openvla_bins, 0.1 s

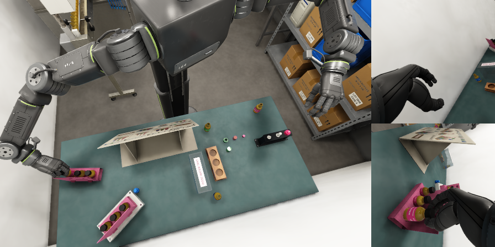R -535 213 724, -1 74 67, 100 6 -5, 17, tips 13 24 104, 20 55 105, 5 53 104, -9 35 49, -18 34 44. L 402 -47 540, -16 72 67, 21 -64 74, 37, tips 13 -15 104, 20 -64 105, 5 -65 105, -8 -33 55, -18 -33 50. Base. Camera 853, -1 -38 -93

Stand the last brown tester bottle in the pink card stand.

128 128 128 128 128 128 7 128 128 128 128 128 128 128 128 128 128 128 128 128 128 128 128 128 128 128 128 128 120 128 128 128 128 128 128 128 128 128 128 128 128 128 128 128 128 128 128
